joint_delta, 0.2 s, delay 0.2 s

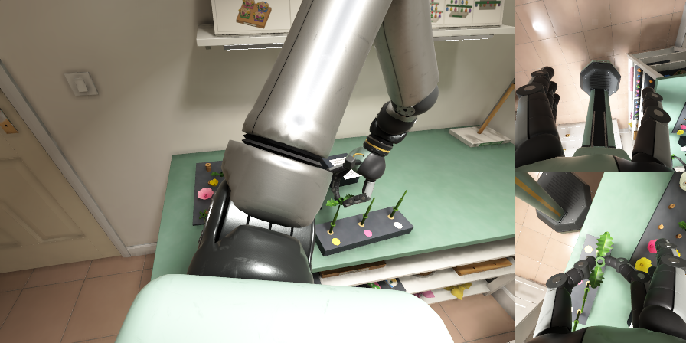R joints 19 146 -145 112 30 52 110, -139 -525 186, 32 22 -92, 67 -74 6, 10, tips 0 -15 145, 23 84 142, 0 13 147, -23 84 142. L joints 137 12 -114 99 -71 44 -96, 484 33 333, 0 0 -100, 0 -100 0, 126, tips 0 76 145, 23 -74 147, 0 -74 147, -23 -74 147. Torso joints 669. Base. Head -86 41. Camera 58 -86 645, 5 -76 -65, -100 -7 0

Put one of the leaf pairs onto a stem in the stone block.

R509476484497521481502490t500506497i500500500m500492497r500500500 L501500500499499502499500 T499 B500500500
